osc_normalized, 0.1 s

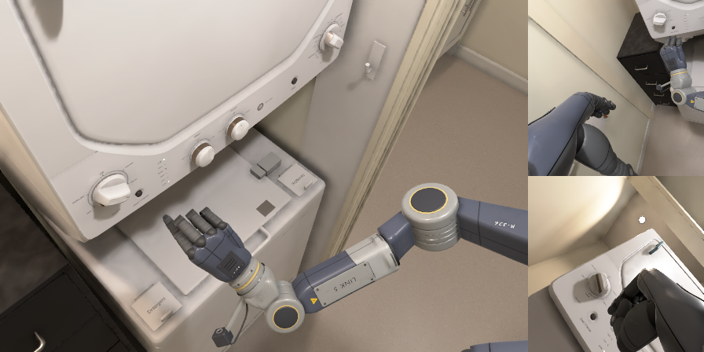R 740 -352 1299, 71 -70 -1, 24 24 94, 0, tips 21 44 81, 17 49 125, 6 43 74, -10 40 67, -22 39 60. L 424 -69 1492, 0 0 -100, -100 0 0, 96, tips 15 12 123, 21 -106 124, 4 -106 125, -13 -107 122, -28 -104 102. Camera 638 -12 1913, -7 -57 -82, -100 3 6

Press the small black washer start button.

[-0.050, 0.046, -0.002, 0.000, 0.000, 0.000, 1.00, 0.000, 0.000, 0.000, 0.000, 0.000, 0.000, 0.000, 0.000, 0.000, 0.000, 0.000, 0.000, 0.000, 0.000, 0.000, -0.002, 0.002, 0.000, 0.000, 0.000, 0.000, -1.00, 0.000, 0.000, 0.000, 0.000, 0.000, 0.000, 0.000, 0.000, 0.000, 0.000, 0.000, 0.000, 0.000, 0.000, 0.000]
